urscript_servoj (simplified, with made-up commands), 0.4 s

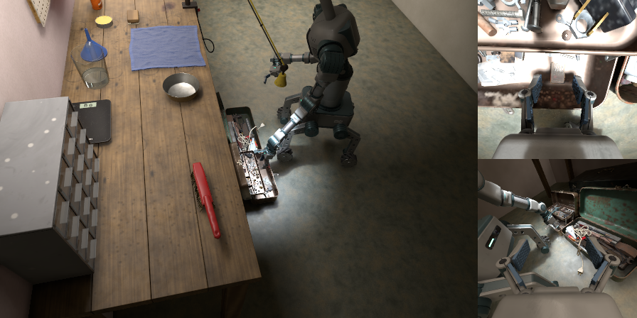R joints 8 11 13 92 93 -87 92, 355 -168 358, 20 96 -22, 91 -26 -32, 96. L joints 31 -15 45 55 -9 -33 156, 370 289 57, 22 7 -97, 27 -96 -1, 56. Torso joints 33. Base. Camera 541 1596 1837, 0 -60 -80, -100 -7 6
right: servoj([0.1412, 0.1914, 0.2201, 1.6092, 1.6227, -1.5205, 1.6134])
right: rq_move(0)
left: servoj([0.5353, -0.2627, 0.7827, 0.9522, -0.1485, -0.5728, 2.7155])
left: rq_move(106)
set_torso([0.033])
set_base([0.000, 0.000, 0.0000])

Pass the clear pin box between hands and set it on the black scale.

left: servoj([0.5432, -0.2547, 0.7847, 0.9291, -0.1511, -0.5601, 2.7178])
set_base([0.000, 0.000, -0.0005])
